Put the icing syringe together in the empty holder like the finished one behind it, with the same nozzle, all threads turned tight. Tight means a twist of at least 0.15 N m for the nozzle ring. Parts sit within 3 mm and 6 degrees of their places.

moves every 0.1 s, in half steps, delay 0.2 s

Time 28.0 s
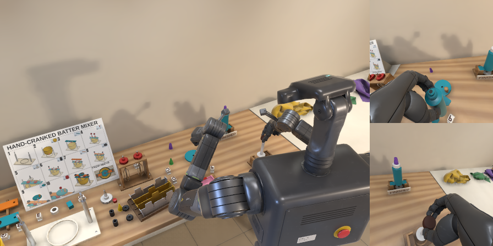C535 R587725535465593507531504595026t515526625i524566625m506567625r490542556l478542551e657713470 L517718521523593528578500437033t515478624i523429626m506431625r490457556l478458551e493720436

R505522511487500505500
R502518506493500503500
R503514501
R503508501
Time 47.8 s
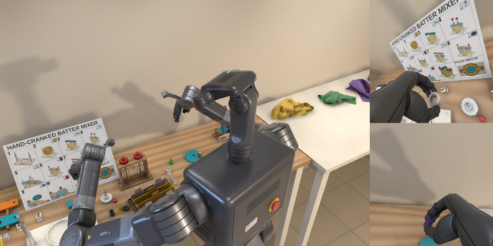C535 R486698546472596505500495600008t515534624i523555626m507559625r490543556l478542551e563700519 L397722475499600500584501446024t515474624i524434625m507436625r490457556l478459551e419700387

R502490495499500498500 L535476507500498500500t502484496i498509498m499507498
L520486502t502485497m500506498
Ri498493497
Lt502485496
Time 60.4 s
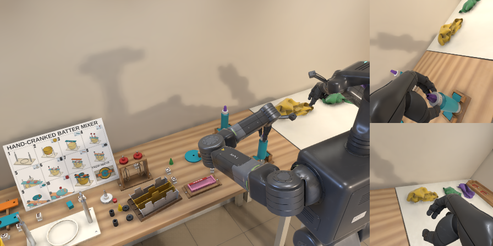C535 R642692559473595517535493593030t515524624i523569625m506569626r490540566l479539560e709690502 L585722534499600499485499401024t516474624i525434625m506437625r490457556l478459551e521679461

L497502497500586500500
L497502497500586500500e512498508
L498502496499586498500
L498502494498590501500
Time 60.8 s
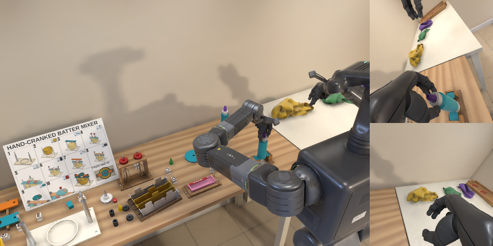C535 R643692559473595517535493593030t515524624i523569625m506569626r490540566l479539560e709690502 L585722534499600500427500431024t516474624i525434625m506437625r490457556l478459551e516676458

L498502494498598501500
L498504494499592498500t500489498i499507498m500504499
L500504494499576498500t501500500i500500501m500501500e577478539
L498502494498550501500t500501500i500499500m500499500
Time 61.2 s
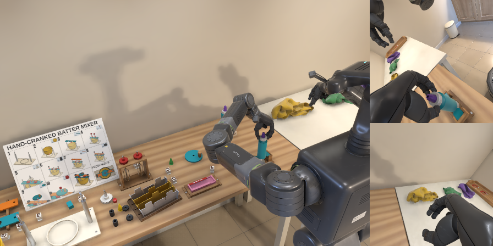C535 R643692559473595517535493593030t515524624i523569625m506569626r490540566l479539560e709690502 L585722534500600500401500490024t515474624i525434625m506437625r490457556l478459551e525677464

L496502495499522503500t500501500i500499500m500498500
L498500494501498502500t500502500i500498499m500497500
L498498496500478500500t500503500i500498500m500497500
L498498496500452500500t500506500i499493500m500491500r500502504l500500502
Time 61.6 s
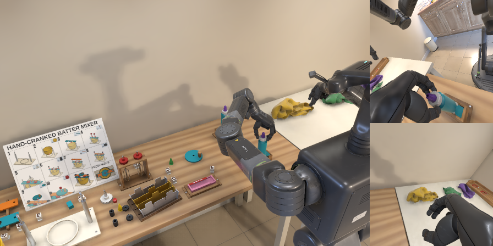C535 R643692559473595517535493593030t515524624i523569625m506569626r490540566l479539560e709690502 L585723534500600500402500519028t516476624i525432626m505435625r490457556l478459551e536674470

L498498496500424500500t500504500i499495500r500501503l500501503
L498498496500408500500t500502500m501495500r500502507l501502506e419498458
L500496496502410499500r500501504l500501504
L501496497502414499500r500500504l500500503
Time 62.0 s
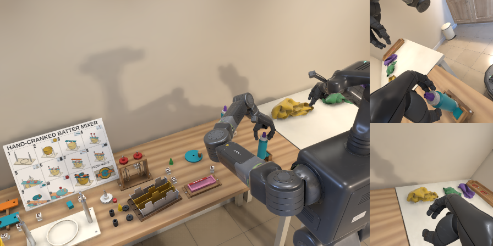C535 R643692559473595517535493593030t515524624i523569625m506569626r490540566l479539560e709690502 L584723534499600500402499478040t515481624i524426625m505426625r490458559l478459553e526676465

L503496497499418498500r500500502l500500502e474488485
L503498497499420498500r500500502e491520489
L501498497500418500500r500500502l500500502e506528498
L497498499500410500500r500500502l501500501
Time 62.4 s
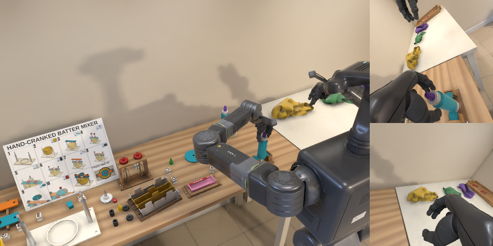C535 R643692559473595517535493593030t515524624i523569625m506569626r490540566l479539560e709690502 L585723533499600500433499426040t515481624i524426625m506426625r490459564l478460558e515672459

L497496499502404499500r500501501l501500501
L499498498502400499500r500501501
L499498498500398500500
L499498498499396503500e577504539
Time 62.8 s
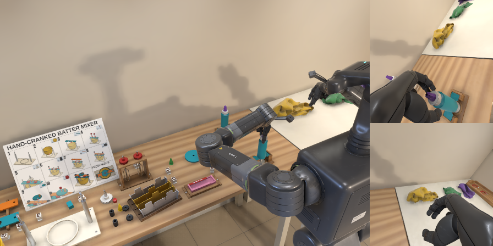C535 R643692559473595517535493593030t515524624i523569625m506569626r490540566l479539560e709690502 L584723534500600500492500400040t515481624i524426625m506426625r490459566l479460559e518677460

L499498498499396503500e588488543
L499498498499396503500e589470541
L498498496498402501500t500496500i500504500m500503500e587458537
L498496496499420503500t500495500i500505500m500504500
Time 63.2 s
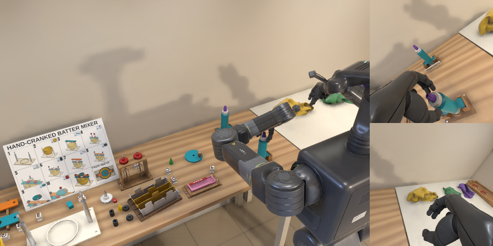C535 R643692559473595517535493593030t515524624i523569625m506569626r490540566l479539560e709690502 L585723534501600500562500422040t515481624i524426625m506426625r490460566l479460559e532677467

L498496496501444502500i500505500m500504500e557480517
L498498494500472500500t499496500i500505500m500504500
Lt499496500i500505500m500504500
Lt500501500i500505500m500504500
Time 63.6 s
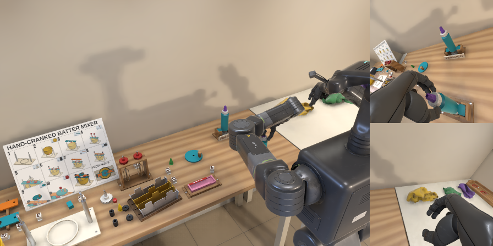C535 R643692559473595517535493593030t515524624i523569625m506569626r490540566l479539560e709690502 L585723534500600500593500462031t516477624i524431625m506430625r490460566l479460559e547672473

Lt500501500i499500500m500504501
L499500498500504500500m500504501
L501498497500518500500m500505500
L499498498500538500500m500506500
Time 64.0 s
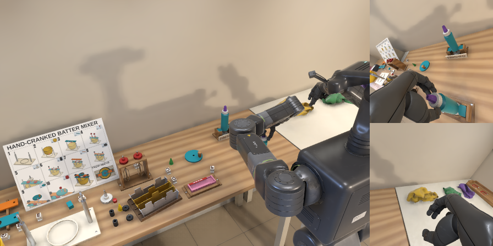C535 R642692559473595517535493593030t515524624i523569625m506569626r490540566l479539560e709690502 L584723534500600500593500463029t515478625i524433626m506435626r490460566l479460559e548671473

L497498499500568500500t500493499i500503499m500503499
L497498497500592500500t500488498i500506499m500503498r500500497l500500498e419484478
R497496497 L498498496500604500500t501488498
L500498496499604498500t500489497i499507498m500503498r500500497l501500497
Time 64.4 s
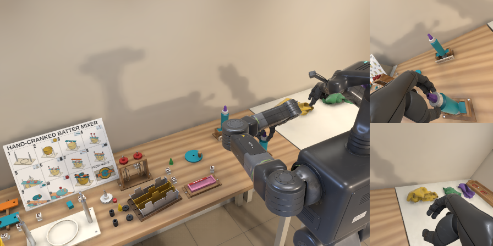C535 R643692559473595517535493593030t515524624i523569625m506569626r490540566l479539560e709690502 L585723534500600499574500432025t515476625i523433625m506439625r490460566l479460559e541670471

L501498497499604498500t500488497i499508498m500505498r500500497e424492463
L501498497501602497500t500486496i499510497r500500497l501500498
L499498498501598497500t501483496m499506498r500500497l500500498e448490470
L498498496499590498500t501481494i499511497m499506497r500500497l500500498e465486478
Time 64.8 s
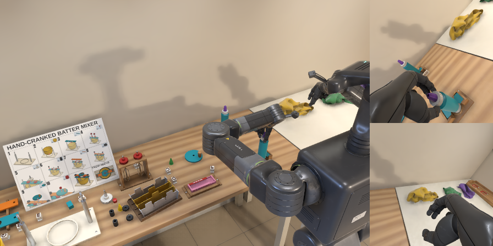C535 R642692559473595517535493593030t515524624i523569625m506569626r490540566l479539560e709690502 L585723534499600499507499400023t515475624i524433625m507440624r490460562l479460556e523668464

L499496498501566497500t502480494i498512497m499507497l500500498
L499496498501542497500m500506498r500499497l500499498e491492495
L499498498500528500500t501483495i498511497m500504498l500499498
L497496499500524500500t501487497i499510497m500502499
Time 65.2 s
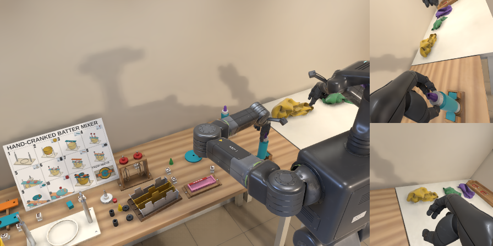C535 R643692559473595517535493593030t515524624i523569625m506569626r490540566l479539560e709690502 L585723534500600500453500412022t515473624i524433625m506441624r490460559l479460553e515666460

L498496496500524500500r499499499l500499499
L498498496500526500500l500499499
L498498496500526500500r500499499
L499498498500524500500
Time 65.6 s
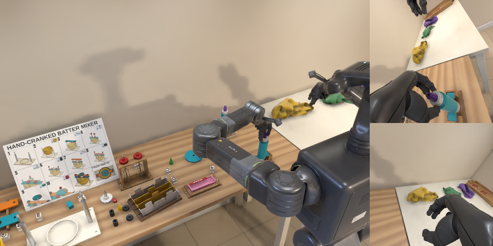C535 R643692559473595517535493593030t515524624i523569625m506569626r490540566l479539560e709690502 L585723534500600500438500422022t515474624i524433625m506440624r490459557l478459552e514666459

L498498496500524500500
L498498496500526500500r499498499
L498498496500526500500
L499498498498526501500
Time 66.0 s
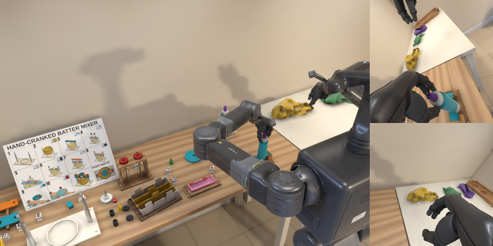C535 R642692559473595517535493593030t515524624i523569625m506569626r490540566l479539560e709690502 L585723534500600500424500435022t515474624i524433625m506440624r490458556l478458551e515668459

L501498497498526501500
L498498496500526500500
L498498496500526500500
L498498496500526500500
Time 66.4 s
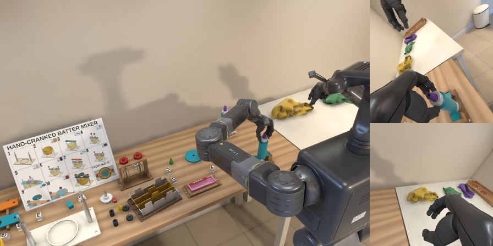C535 R643692559473595517535493593030t515524624i523569625m506569626r490540566l479539560e709690502 L585723534500600500413500450022t515474624i524433625m506440624r490457556l478458551e517671461

L498500496501544502500
L497500497501572502500i498510497m501502500
L499500498500582500500t500493499i499505499m500501500
L499502498500570500500t500501500i501500500m499500500e579486538
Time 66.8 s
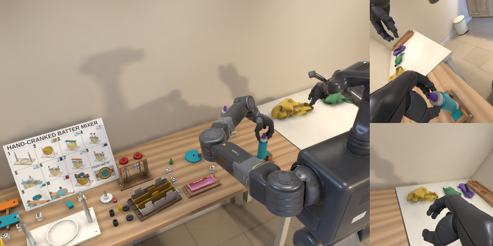C535 R642692559473595517535493593030t515524624i523569625m506569626r490540566l479539560e709690502 L584723534500600500403500476022t515474624i524433625m506440624r490457556l478458551e521673463

L498500496500546500500i500499500m499499500
Lt500501500i500498500m500498500
L496500495501496502500t500502500i500498500m500497500
L497498497501478502500t500503500i500498500m500497500
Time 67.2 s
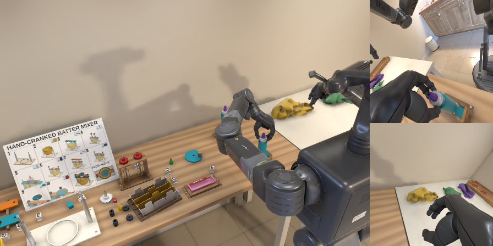C535 R643692559473595517535493593030t515524624i523569625m506569626r490540566l479539560e709690502 L585723534501600500402501519025t515476624i525431625m505439624r490457556l478458551e535672469

L498498496500452500500t500506500i500494500m501489500r500502504l500501503
L499498498500424500500t500504500m501489501
L498498496500408500500i499498500r500502507l501502506e421488462
L500496496502412499500i499500500r500500504l500501503
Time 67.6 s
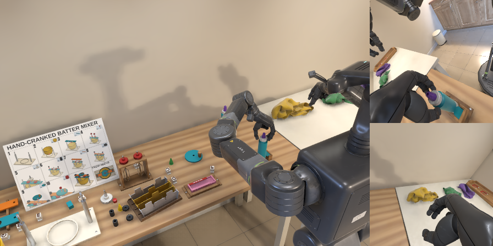C535 R642692559473595517535493593030t515524624i523569625m506569626r490540566l479539560e709690502 L584723534499600500400499495036t515480624i524427625m506431625r490458558l478459552e530673467

L500496496502418499500r500500504l500500503
L501496497499422498500l500500502
L501498497499424498500r500500502e486470493
L501498497500424500500r500500502e497488499
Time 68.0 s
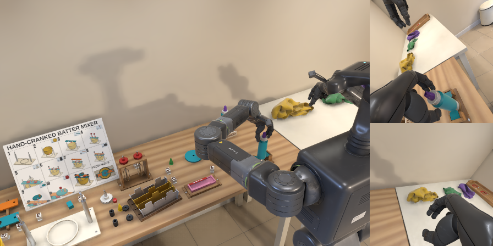C535 R642692559473595517535493593030t515524624i523569625m506569626r490540566l479539560e709690502 L584723534499600500422499437040t515481624i524426625m506426625r490459563l478460557e516669460

L499498498502422499500l501500501
L499498498502418499500r500501501
L499496498500412500500
L499496498500402500500l500501501
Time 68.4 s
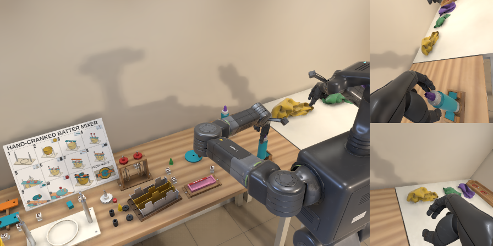C535 R643692559473595517535493593030t515524624i523569625m506569626r490540566l479539560e709690502 L584724534500600500467500406040t515481624i523426625m506426625r490459565l478460559e515665460

L500496500500398500500e571504540
L500498500500394500500
L499498498501394502500
L498498496499396503500t500499500m500501500e596512533
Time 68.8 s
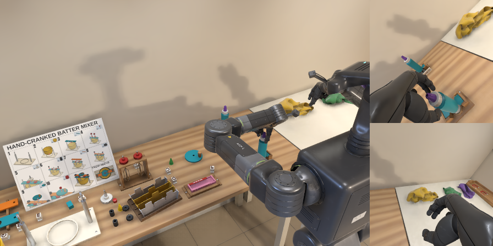C535 R643692559473595517535493593030t515524624i523569625m506569626r490540566l479539560e709690502 L585723534501600500536500407040t515481624i523426625m506426625r490460566l478461560e525666466

L500498494498408501500t500495500i500505500m500505500
L500498494500428500500t500495500
L498500494500456500500t500495500i500505500m500505500
L498498496t500496500i500505500m500505500
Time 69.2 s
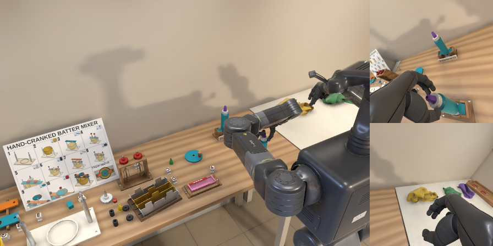C535 R643692559473595517535493593030t515524624i523569625m506569626r490540566l479539560e709690502 L585723534500600500587500451035t515479624i523428625m506429625r490460566l478461560e542668472

L498498496498496501500t500499500i500505500m500505500
Lt500501500i500501500m500505500
L499498498i500499500m500505500
Lm500505500
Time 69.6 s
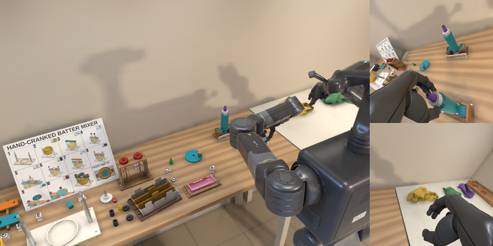C535 R642692559473595517535493593030t515524624i523569625m506569626r490540566l479539560e709690502 L584723534500600500593500464028t515477625i524432626m506435625r490460566l478461560e548670473

L499498498502510499500t500497499i500502499m500501499
L499498498502524499500t501489498i500506499m500502498r500500499l501499499
L497498499500550500500t501485497i499508499m500504498r500500497l501499497e455486491
L498498496500580500500t501486497i499507498m500505498
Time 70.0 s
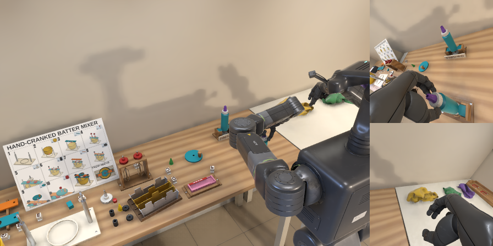C535 R643692559473595517535493593030t515524624i523569625m506569626r490540566l479539560e709690502 L585723534500600500591500459027t515477624i524432625m506438625r490460566l478461560e547670473

L498498496500598500500t501485497i499509498m500507498r500500497l501500497e414506471
L498498496500602500500t501485496i499510497m500507497r500500497
L498498496499604498500t501482495m500507497l501500498
L501498497499604498500t501480495i498511497m500508497r500500497l500500498
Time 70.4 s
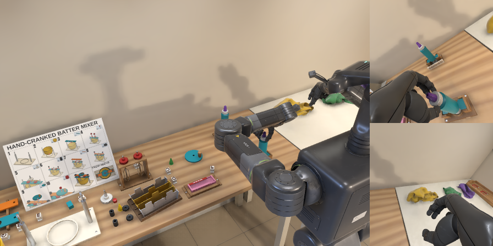C535 R642692559473595517535493593030t515524624i523569625m506569626r490540566l479539560e709690502 L584723534499600500554500416024t516475624i524433626m506439625r490460562l479460556e534669469

L501498497499602498500t501479494i498512497m499508497l500500498e440492466
L501498497501596497500r500499497l500500498
L498498496501590497500l500499498
L497498499499582498500
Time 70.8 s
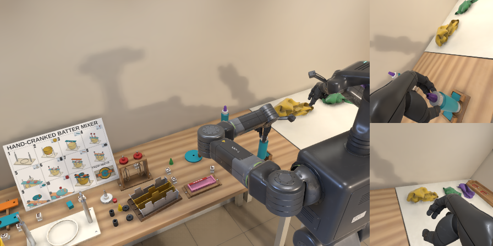C535 R642692559473595517535493593030t515524624i523569625m506569626r490540566l479539560e709690502 L585723534499600499482499402023t516474624i524433625m506439625r490460559l479460554e519669462

L497498499499578498500t500480494r500499498l500499499
L499500498499564498500
L498500496500544500500
L498498496500532500500r500498499l500499499
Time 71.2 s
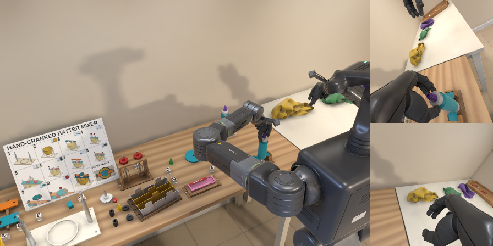C535 R643692559473595517535493593030t515524624i523569625m506569626r490540566l479539560e709690502 L585723534500600500431500428023t516474624i524433626m505439625r490459557l478459552e515669459

L498498496500528500500
L498500496500526500500
L498500496500526500500
L498500496500526500500
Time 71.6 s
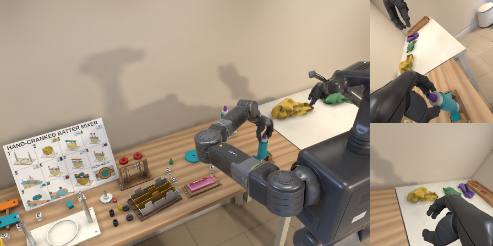C535 R643692559473595517535493593030t515524624i523569625m506569626r490540566l479539560e709690502 L585723534501600500415500447023t515474624i524433626m505439625r490457556l478458551e517673460

L498500496501528502500e521502515
L497500497499550503500
L495500498499578503500t500482495i499511497m500506498
L498502496500582500500t500492498i499505499m500503499
